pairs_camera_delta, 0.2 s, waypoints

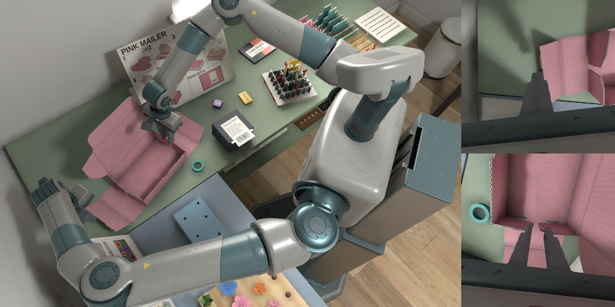R -231 -57 1284, -4 47 88, -83 -51 24, 24. L -451 209 1131, 3 39 92, 56 -77 31, 0. Base. Camera 1185, 3 -47 -88

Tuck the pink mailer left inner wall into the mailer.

R: position x=+0 y=+4 z=+9 rotation rx=-0.1 ry=+0.1 rz=-0.4 grip=+3 | L: position x=+0 y=+7 z=+13 rotation rx=+0.0 ry=+0.0 rz=-0.1 | base forward=+0 left=+0 turn_left=+0.0
